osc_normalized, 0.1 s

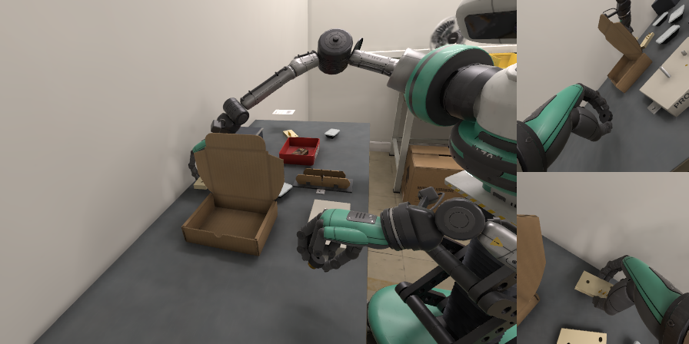R 712 -372 42, 10 16 -98, 88 -47 1, 34, tips 15 22 124, 24 71 125, 6 72 125, -10 41 57, -22 42 51. L 534 74 84, 45 -13 -88, -63 65 -42, 22, tips 15 -27 124, 24 -64 125, 6 -64 125, -10 -43 56, -22 -42 51. Base. Camera 680 405 463, -15 -86 -49, -97 22 -9

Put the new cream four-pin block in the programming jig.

[-0.028, -0.007, 0.097, 0.001, -0.027, 0.000, 0.60, 0.000, 0.000, 0.000, 0.000, 0.000, 0.000, 0.000, 0.000, 0.000, 0.002, 0.004, -0.006, 0.000, 0.000, 0.000, 0.000, 0.000, 0.000, 0.000, 0.000, 0.000, 0.86, 0.000, 0.000, 0.000, 0.000, 0.000, 0.000, 0.000, 0.000, 0.000, 0.000, 0.000, 0.000, 0.000, 0.000, 0.000, 0.000, 0.000, 0.000]
